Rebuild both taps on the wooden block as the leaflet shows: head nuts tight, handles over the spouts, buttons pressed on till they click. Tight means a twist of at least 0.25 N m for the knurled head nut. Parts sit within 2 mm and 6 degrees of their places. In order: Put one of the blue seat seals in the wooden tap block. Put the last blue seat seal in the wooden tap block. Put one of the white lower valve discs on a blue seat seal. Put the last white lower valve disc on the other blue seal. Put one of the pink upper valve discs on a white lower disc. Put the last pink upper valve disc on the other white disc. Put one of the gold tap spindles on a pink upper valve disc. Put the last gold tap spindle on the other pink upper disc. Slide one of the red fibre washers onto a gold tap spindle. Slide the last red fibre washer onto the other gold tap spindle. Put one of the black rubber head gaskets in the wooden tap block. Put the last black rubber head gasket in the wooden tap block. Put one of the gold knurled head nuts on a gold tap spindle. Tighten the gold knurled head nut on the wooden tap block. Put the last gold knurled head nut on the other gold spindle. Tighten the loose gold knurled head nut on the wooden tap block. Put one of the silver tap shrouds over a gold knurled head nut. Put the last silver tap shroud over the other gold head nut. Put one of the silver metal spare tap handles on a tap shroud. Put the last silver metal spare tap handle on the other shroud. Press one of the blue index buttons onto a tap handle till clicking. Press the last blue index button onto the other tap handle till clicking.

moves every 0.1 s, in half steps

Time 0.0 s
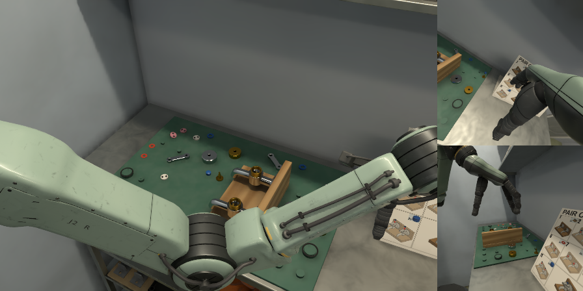C540 R576636368500600500556500583115t519487648i527625649m505626650r484626645e490622336

hold
B505500495
B515500483
B525499472
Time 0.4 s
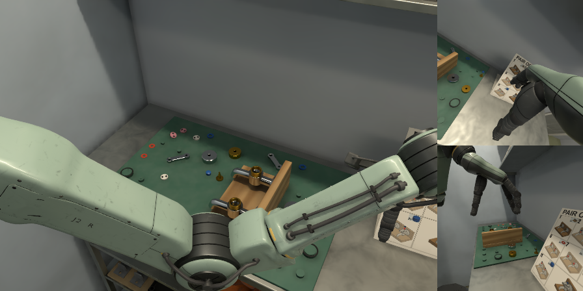C540 R580636365501600500559500581115t519487648i527625649m505626650r484626645e492623336

B528499468
R506504502 B523500476
hold
R493494496
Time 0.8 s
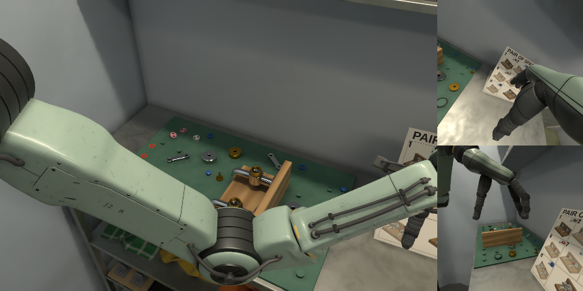C540 R589637363499600500563501577115t519487648i527625649m505626650r484626645e499622337

hold
R494496498
hold
hold
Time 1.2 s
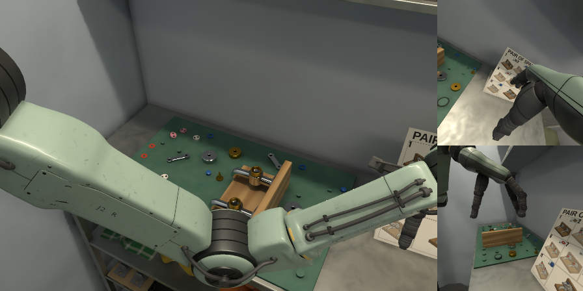C540 R588636362500600500563500577115t519487648i527625649m505626650r484626645e498623337

hold
hold
hold
hold
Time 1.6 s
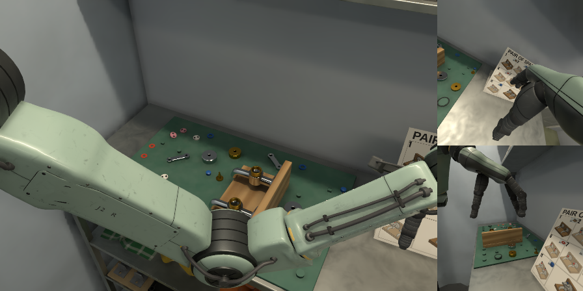C540 R587636362500600500563500577115t519487648i527625649m505626650r484626645e498623337

hold
Ri498500500m500490500r500497500
Ri496500500m500464493r500471500
Ri494500499m501438469r501436480
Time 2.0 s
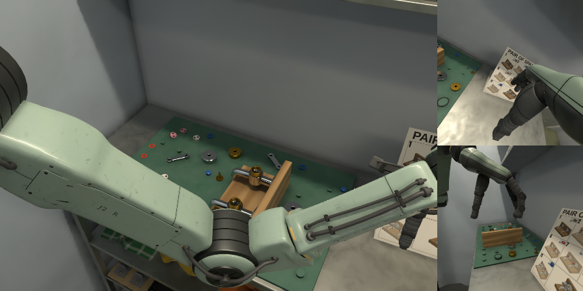C540 R588636362500600500563500577105t519487648i524625649m505598646r484605646e498623337

Ri494500499m502443451r502433450
Rm504469452r503458443
Rm502491472r502487462
hold
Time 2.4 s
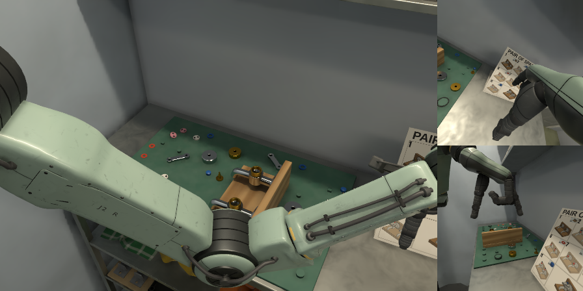C540 R588636362500600500563500577083t520487648i519625648m508553592r487548586e498623337

Rm500499497r500500493
Rr500501495
R499494502t500503501i500490502
R498484506t500507501i500487502
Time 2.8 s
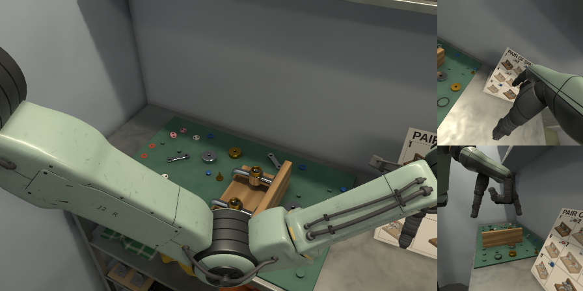C540 R587636362500600500563500577080t520488648i519622649m508552590r487548580e498622337

R494478519t500509501i500486501
R489478538t500510500i500489500
R484484560t500510500i500490499
R477494580t500510500i500490493
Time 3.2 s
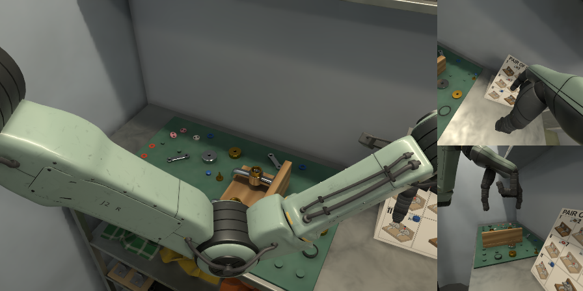C540 R585631372500600500563500577056t520502649i519602649m508552590r487548580e499622342

R473502590t500510500i501490488
R471510596t500510496i502491484
R471518596t500511489i502491488
R471524596t501510484i502491494
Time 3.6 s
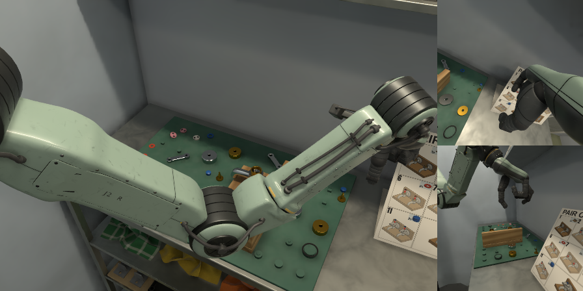C540 R578634394500600500563500577034t520517641i522589631m508552590r487548580e494625352

R472530595t502509484i502491498
R474536593t502509490i501494499
R474540593t501509496i500496500
R473544590t500509499i500498500
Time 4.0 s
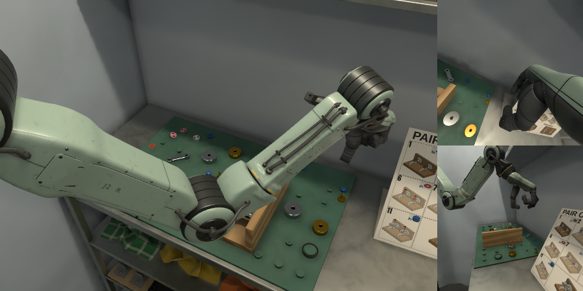C540 R572643415500600499563501577019t522528629i523581631m508552590r487548580e488628362

R475550586t499497502i500498499m500500499
R476554582t500502498i501492497m500500497r500500497
R475560579t500500499i500499500m500501500r499500500
R478566576t501504499i500502501m500500501r500500501
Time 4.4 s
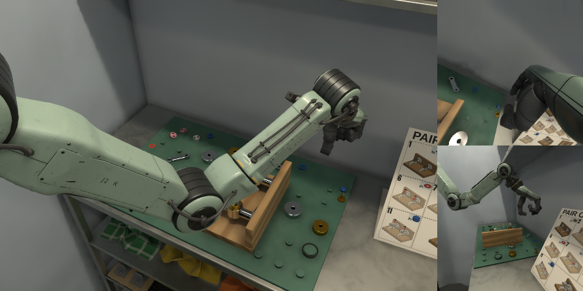C540 R567655433499600499563501577015t522530628i523577630m508552589r486548579e482630369

R481570573t501502500i500501500m500500501r500500501
R480574567t501506499i501495498m500500496r500500497
R481578563t500501501i500501501m500500501r500500501
R482582558m500500502r500500501
